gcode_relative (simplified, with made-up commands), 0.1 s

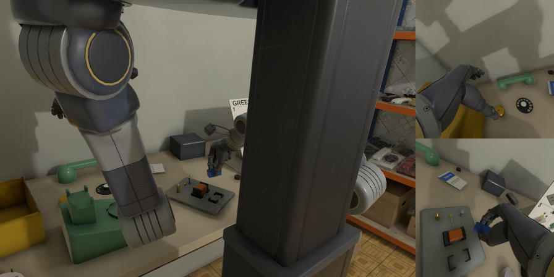R 350 -237 74, 10 13 -99, 95 -32 5, 17, tips 15 31 124, 23 63 126, 7 63 125, -10 42 56, -22 42 51. L 471 130 253, 35 -7 -93, -90 -31 -31, 96, tips 15 12 123, 21 -106 124, 4 -106 125, -13 -107 122, -28 -104 102. Base. Camera -304 299 489, 75 -57 -34, -59 -80 5

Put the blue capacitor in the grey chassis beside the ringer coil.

T1 G91 G1 X-5.7 Y3.8 Z0.5 A0.4 B1.2 C3.9 S2.3
